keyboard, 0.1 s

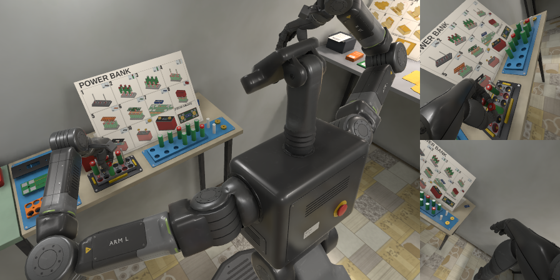R 262 421 879, 0 100 0, -56 0 83, 96, tips 15 -12 123, 21 106 124, 4 106 125, -13 107 122, -28 104 102. L -352 689 642, 0 100 0, -10 0 -99, 6, tips 15 -32 124, 16 -62 125, 7 -45 62, -10 -43 55, -22 -42 51. Base. Camera 761, -1 67 74, 100 2 0

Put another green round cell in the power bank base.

L> r4 thumb 0 1 0
